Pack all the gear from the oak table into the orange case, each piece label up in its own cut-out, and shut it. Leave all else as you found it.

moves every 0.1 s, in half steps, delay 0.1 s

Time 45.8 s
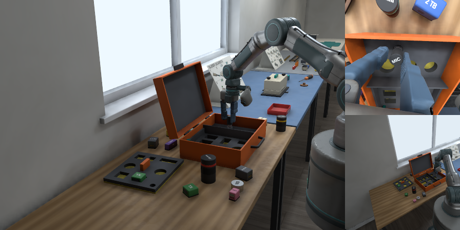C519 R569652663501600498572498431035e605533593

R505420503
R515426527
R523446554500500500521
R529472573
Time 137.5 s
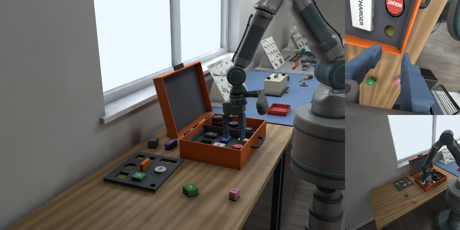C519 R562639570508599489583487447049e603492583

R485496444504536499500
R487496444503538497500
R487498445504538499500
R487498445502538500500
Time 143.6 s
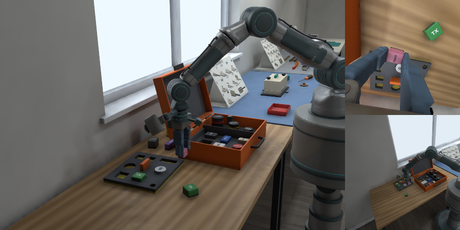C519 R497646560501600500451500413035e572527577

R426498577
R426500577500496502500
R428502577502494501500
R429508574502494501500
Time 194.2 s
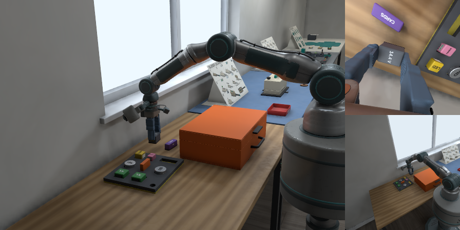C519 R471655619499600500460500408055e547539583

R530488407500536498500
R533492406498536500500
R536494407498534500500
R540496408498534500500
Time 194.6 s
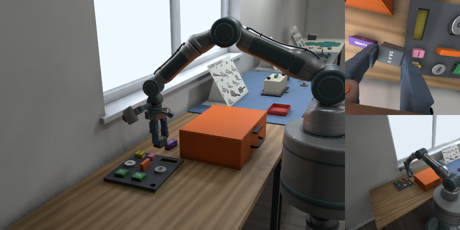C519 R477653598500600500437500423055e549527573

R545498411500536500500
R553496418500536498500
R562496424498534499500
R574496438498534500500
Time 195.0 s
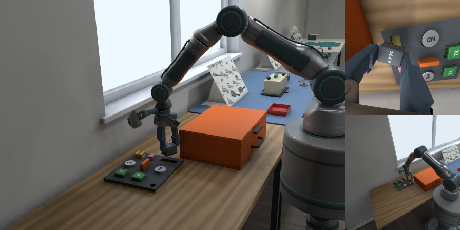C519 R487653579500600501418500443055e553517563

R585498449500536500500
R587508461500536498500
R581522469498532499500
R549538482500520498500
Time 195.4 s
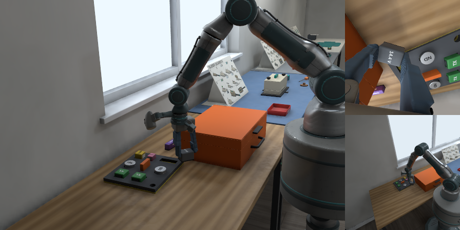C519 R505655569499600500406499467055e558510559

R518548496
R502544500500500498500
R502532501
R504514501
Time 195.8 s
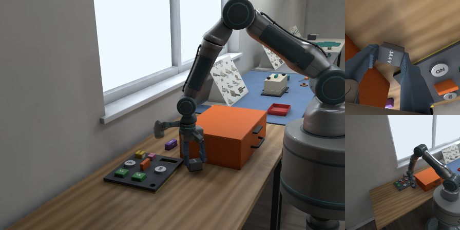C519 R509665567500600500404500472055e553516559

hold
hold
R502500500500500500510
R502500500499500502508
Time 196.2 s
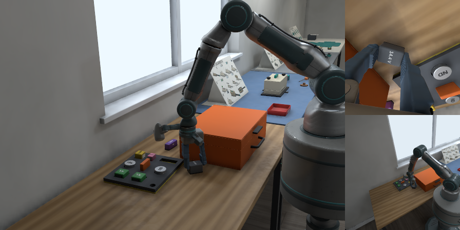C519 R509666567501600500404501472055e553516559

hold
R502500501500500500500
hold
hold
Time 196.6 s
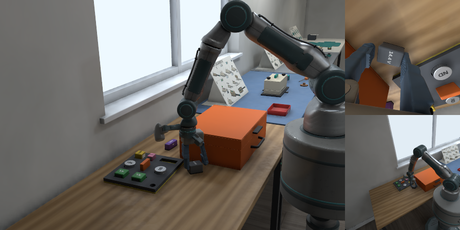C519 R509666567500600500404500472063e553517559

R502490500
R500478498
R491456504500504500500
R477434514500514500500
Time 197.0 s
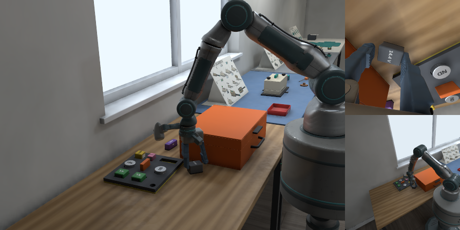C519 R508663567500600500404500473063e555514559

R453434527500522500500
R431456541500526500500
R417478550500530500476
R412490554500530502500
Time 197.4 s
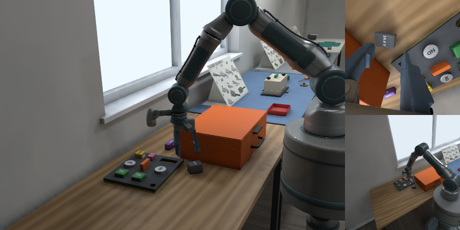C519 R496652574501600500401501490063e555515562

R418494560500528502500
R430496570500528502500
R448496584500530502500
R469496594500530502500
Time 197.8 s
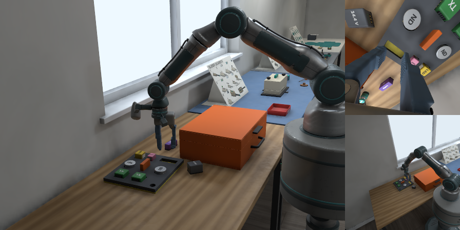C519 R479651588501600500401501512039e549526570

R493496600500530502500
R515498601501530504500
R533498599500528502500
R541498597502528501500
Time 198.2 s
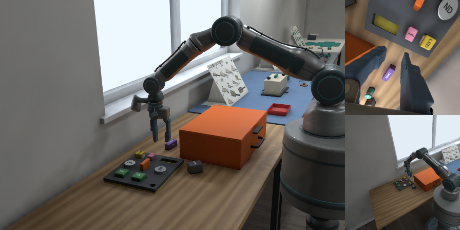C519 R478652610500600499406500535039e551530582

R541504595502530501500
R542514591500530500500
R533516570500522500500
R518508533502510500500
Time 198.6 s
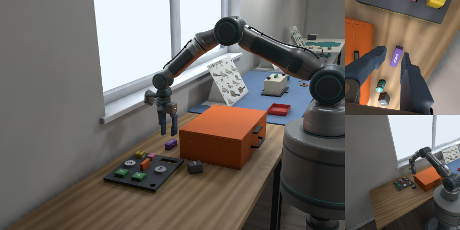C519 R487654630500600499416500554039e554533592

hold
hold
hold
hold
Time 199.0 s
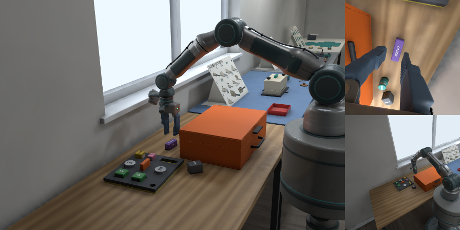C519 R488654632500600500417500556039e555533593

R504526501
R507552503
R505556503
R502540501
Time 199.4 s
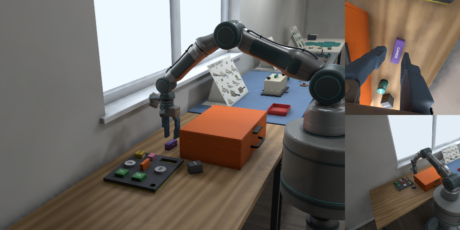C519 R488662633500600500417500556039e553539594

R502526500
R502516500
R504508499
hold
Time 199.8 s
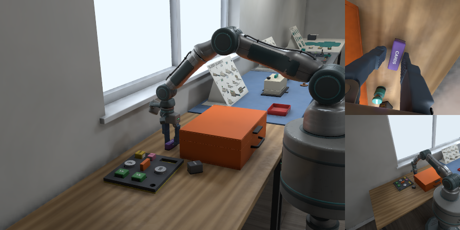C519 R488668633500600500417500556039e552542595

R502496500
R502496500500500500461
hold
hold
